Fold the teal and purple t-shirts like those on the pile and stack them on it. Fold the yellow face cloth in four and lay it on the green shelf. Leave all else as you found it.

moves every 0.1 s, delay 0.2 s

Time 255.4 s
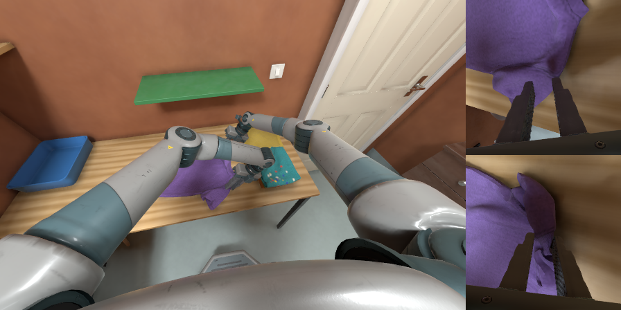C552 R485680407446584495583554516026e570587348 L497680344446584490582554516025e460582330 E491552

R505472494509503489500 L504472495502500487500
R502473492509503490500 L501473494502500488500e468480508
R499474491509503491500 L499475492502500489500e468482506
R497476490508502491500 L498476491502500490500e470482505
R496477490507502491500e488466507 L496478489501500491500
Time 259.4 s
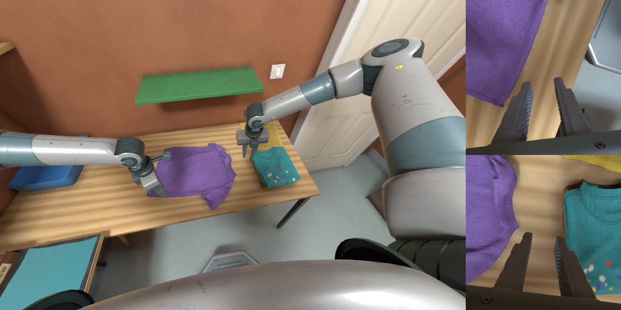C552 R521651373498599512599500513032e593539351 L425654325500600500556500417031e355552292 E491552

R513498494498502500500 L474502497500515500500
R512499495 L476501497500514500500
R511499496 L477501498500513500500
R510499497499501500500 L479501498500513501500
R509499498 L482502498500511501500
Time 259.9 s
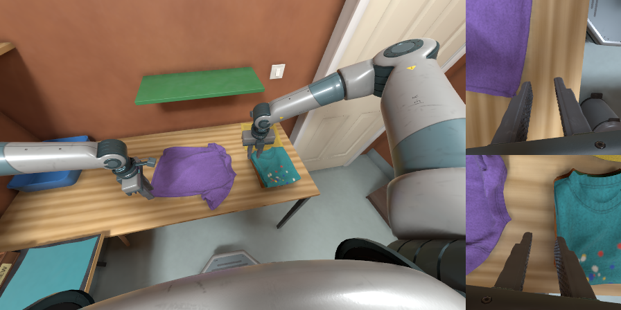C552 R527651371498599510599501510032e599539348 L412655323500600499533499406031e348550280 E491552

R506499498499501500500 L488501499500507500500
hold
L499499499501501500500
hold
hold
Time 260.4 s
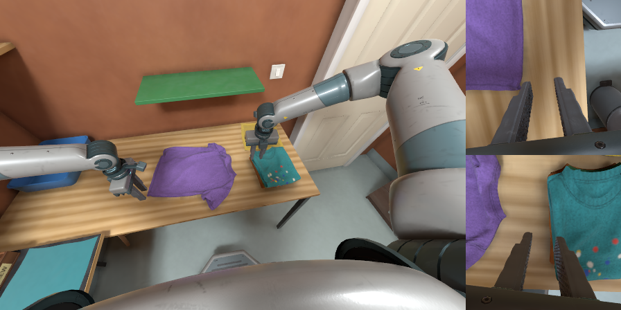C552 R529651370498600509600501509032e601539348 L406656323500600499521499402031e346550276 E491552

hold
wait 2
R501500500 L502499499
R502500500
hold
hold
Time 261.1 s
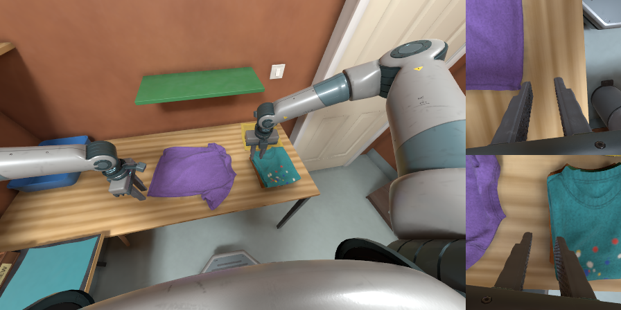C552 R529651371498600509600501509032e601539348 L406656323500600500521500402031e346550276 E491552

hold
L501499499
hold
R500500498
R498500496
R495502493498499502500
R490503489496498503500e496502502
R485505484494496506500e496505502 Le503497505
